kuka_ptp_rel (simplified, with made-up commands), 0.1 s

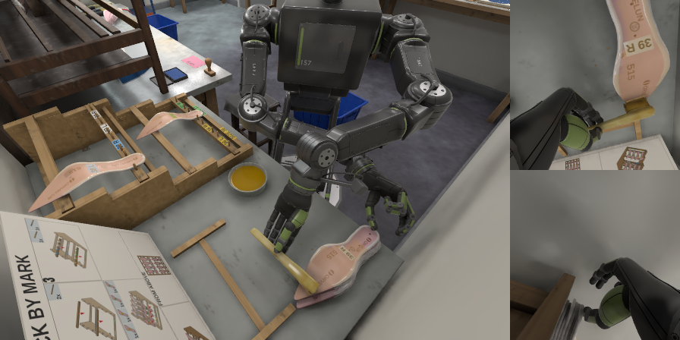R joints 63 -5 -92 75 -21 -45 15, 564 218 842, 96 -1 -27, 4 99 10, 40, tips 14 19 124, 24 74 125, 7 74 125, -10 40 66, -22 39 59. L joints 84 7 -89 60 -115 59 43, 690 -23 872, 89 -29 -34, 34 -4 94, 3, tips 12 -38 123, 21 -55 127, 4 -58 126, -12 -59 121, -28 -65 110. Torso joints 329. Base. Camera 928 -15 1387, -65 -16 -75, -23 97 -1

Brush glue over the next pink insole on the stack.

L: PTP_REL {A1 -0.03, A2 0.18, A3 0.11, A4 -0.40, A5 0.26, A6 -0.17, A7 -0.65}
L: GRIP(0.0)
